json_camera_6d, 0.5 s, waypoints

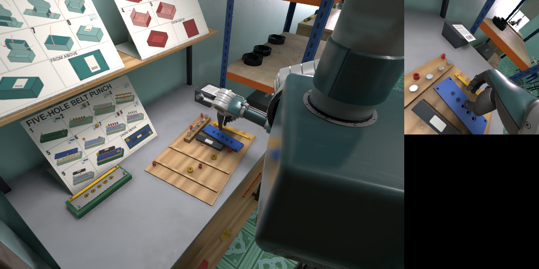R 89 -43 1055, -8 74 67, 37 -60 71, 23, tips 15 28 124, 23 66 126, 7 66 126, -10 40 66, -22 39 59. Base. Camera 736, 3 -75 -66
{"arm": {"position": [0.089, -0.043, 1.055], "rotation": [-0.925, -0.302, 0.230, 0.371, -0.599, 0.710], "gripper": 0.023, "thumb": [0.015, 0.028, 0.124], "index": [0.023, 0.066, 0.126], "middle": [0.007, 0.066, 0.126], "ring": [-0.010, 0.040, 0.066], "little": [-0.022, 0.039, 0.059]}, "base": [0.000, 0.000, 0.000]}

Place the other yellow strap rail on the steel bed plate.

{"arm": {"position": [0.145, -0.044, 1.100], "rotation": [-0.859, -0.388, 0.334, 0.507, -0.556, 0.658], "gripper": 0.023, "thumb": [0.015, 0.028, 0.124], "index": [0.023, 0.065, 0.126], "middle": [0.007, 0.066, 0.126], "ring": [-0.010, 0.040, 0.065], "little": [-0.021, 0.039, 0.059]}, "base": [0.000, 0.000, 0.000]}
